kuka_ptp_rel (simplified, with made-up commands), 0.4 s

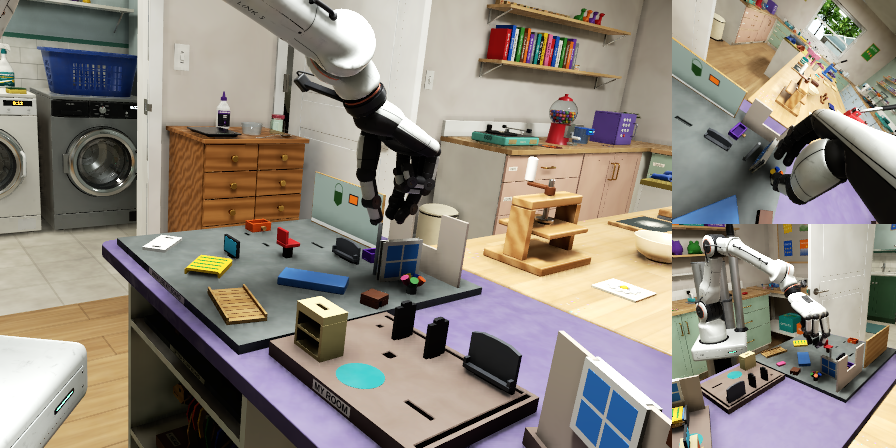R joints -41 17 94 -15 34 0, 571 459 151, 4 2 -100, 80 60 4, 22, tips 21 45 176, 34 88 178, 9 88 178, -14 57 94, -30 56 84. Torso joints 403. Base. Camera 473 -488 378, 2 97 -26, 100 1 10

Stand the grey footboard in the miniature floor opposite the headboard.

PTP_REL {A1 -8.20, A2 5.75, A3 -8.33, A4 -9.25, A5 4.56, A6 11.34}
